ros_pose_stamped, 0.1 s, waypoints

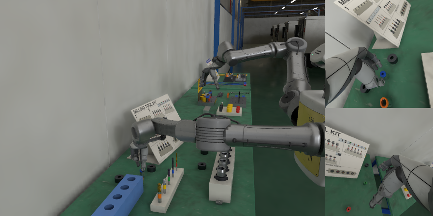R 432 -625 329, -1 0 -100, 66 -75 -1, 104, tips 9 -10 133, 25 112 135, 7 113 135, -11 113 131. L 757 -149 58, -1 0 -100, -41 91 0, 36, tips 14 -25 134, 26 -77 135, 7 -77 135, -11 -44 71. Base. Camera 553 1002 627, 9 -96 -25, -100 -9 -2
right_pose: {position: {x: 0.4319, y: -0.6248, z: 0.3294}, orientation: {x: -0.935, y: -0.353, z: 0.002, w: 0.002}}
right_gripper: {position: 0.1037}
right_thumb: {thumb_x: 0.0088, thumb_y: -0.0100, thumb_z: 0.1331}
right_index: {index_x: 0.0249, index_y: 0.1122, index_z: 0.1349}
right_middle: {middle_x: 0.0065, middle_y: 0.1127, middle_z: 0.1353}
right_ring: {ring_x: -0.0114, ring_y: 0.1131, ring_z: 0.1313}
left_pose: {position: {x: 0.7573, y: -0.1486, z: 0.0583}, orientation: {x: 0.211, y: -0.978, z: 0.001, w: 0.003}}
left_gripper: {position: 0.0359}
left_thumb: {thumb_x: 0.0143, thumb_y: -0.0247, thumb_z: 0.1342}
left_index: {index_x: 0.0255, index_y: -0.0767, index_z: 0.1352}
left_middle: {middle_x: 0.0067, middle_y: -0.0768, middle_z: 0.1349}
left_ring: {ring_x: -0.0108, ring_y: -0.0435, ring_z: 0.0713}
base: {forward: 0.0000, left: 0.0000, turn_left: 0.000}

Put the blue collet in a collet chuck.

right_pose: {position: {x: 0.4323, y: -0.6243, z: 0.3295}, orientation: {x: -0.935, y: -0.353, z: 0.002, w: 0.002}}
left_pose: {position: {x: 0.7547, y: -0.1483, z: 0.0406}, orientation: {x: 0.211, y: -0.978, z: 0.001, w: 0.003}}
left_gripper: {position: 0.0353}
left_thumb: {thumb_x: 0.0144, thumb_y: -0.0258, thumb_z: 0.1341}
left_index: {index_x: 0.0256, index_y: -0.0770, index_z: 0.1351}
left_middle: {middle_x: 0.0066, middle_y: -0.0760, middle_z: 0.1348}
left_ring: {ring_x: -0.0106, ring_y: -0.0436, ring_z: 0.0706}
base: {forward: -0.0001, left: 0.0009, turn_left: 0.000}
